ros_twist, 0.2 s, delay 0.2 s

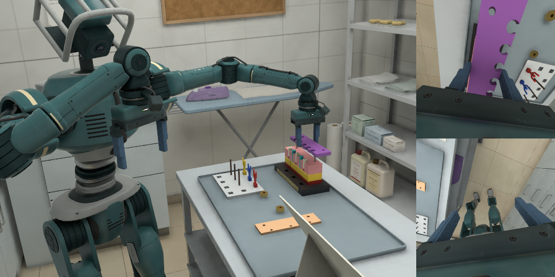R 396 -128 1229, 0 0 -100, 0 -100 0, 110. L 403 609 1027, 0 -1 -100, -57 -82 1, 55. Base. Camera 1110 -698 1573, -63 70 -33, 75 65 -6

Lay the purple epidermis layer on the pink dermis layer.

right_twist: {linear: {x: 0.000, y: 0.000, z: 0.000}, angular: {x: 0.00, y: 0.00, z: 0.00}}
right_gripper: {position: 0.110}
left_twist: {linear: {x: -0.028, y: 0.140, z: -0.004}, angular: {x: 0.00, y: 0.00, z: 0.00}}
left_gripper: {position: 0.045}
cmd_vel: {linear: {x: 0.000, y: 0.000}, angular: {z: 0.00}}
